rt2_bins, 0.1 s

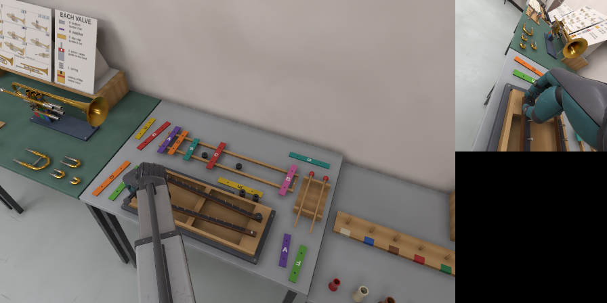R 339 639 62, 0 0 -100, -1 100 0, 15, tips 15 32 122, 24 61 122, 6 64 123, -8 30 75, -17 31 67. Base. Camera 111 7 1000, 47 44 -76, 69 -73 1

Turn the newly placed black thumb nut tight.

0 128 128 128 128 128 128 255 128 126 129 128 128 128 128 129 129 128 128 127 128 128 127 128 128 128
